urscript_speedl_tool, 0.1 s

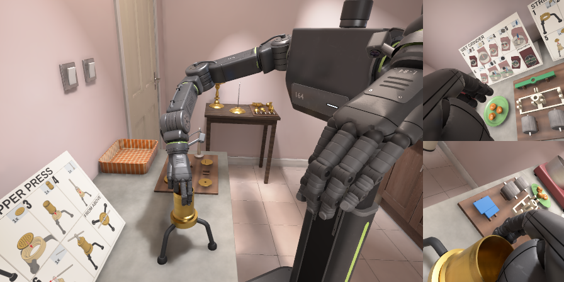R -61 419 582, -1 100 3, 23 3 -97, 52, tips 14 8 105, 20 73 105, 6 73 105, -8 33 50, -17 34 45. L 141 135 214, 0 100 0, 91 0 42, 81, tips 13 10 103, 18 -89 104, 3 -90 105, -11 -90 102, -24 -88 86. Base. Camera 599, 2 40 92, 100 -4 0

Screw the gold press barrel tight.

speedl(in_tool([-0.006, 0.009, 0.003, -0.03, -0.04, 2.02]), a=5) # right
rq_move(137) # right
set_thumb([0.000, 0.000, 0.000]) # right
set_index([0.000, 0.000, 0.000]) # right
set_middle([0.000, 0.000, 0.000]) # right
set_ring([0.000, 0.000, 0.000]) # right
set_little([0.000, 0.000, 0.000]) # right
speedl(in_tool([0.002, -0.004, 0.001, 0.00, 0.00, 0.00]), a=5) # left
rq_move(0) # left
set_thumb([0.000, 0.000, 0.000]) # left
set_index([0.000, 0.000, 0.000]) # left
set_middle([0.000, 0.000, 0.000]) # left
set_ring([0.000, 0.000, 0.000]) # left
set_little([0.000, 0.000, 0.000]) # left
set_base([0.000, 0.000, 0.00])
